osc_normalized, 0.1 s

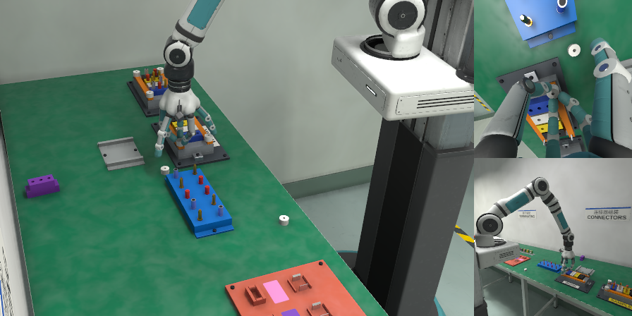R 561 -142 68, 0 0 -100, 43 -90 0, 17, tips 0 -17 146, 91 -30 144, 10 13 146, -9 14 146, -92 -26 144. Base. Camera 796 1234 884, -23 -81 -53, -97 26 3

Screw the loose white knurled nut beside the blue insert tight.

[0.000, 0.000, 0.000, 0.004, -0.004, -0.312, 0.97, 0.000, 0.000, 0.000, 0.000, 0.000, 0.000, 0.000, 0.000, 0.000, 0.000, 0.000, 0.000, 0.000, 0.000, 0.000, 0.000, 0.000, 0.000]
